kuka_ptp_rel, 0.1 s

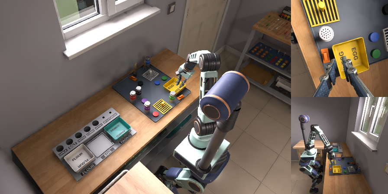R joints 34 21 -10 112 18 41 -145, 404 -296 122, 19 1 -98, 98 -3 19, 18. Torso joints 309. Base. Camera -187 792 1364, 42 -50 -76, -74 -67 4

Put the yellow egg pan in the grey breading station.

PTP_REL {A1 0.79, A2 1.12, A3 0.30, A4 -0.19, A5 0.55, A6 -0.80, A7 -1.04}
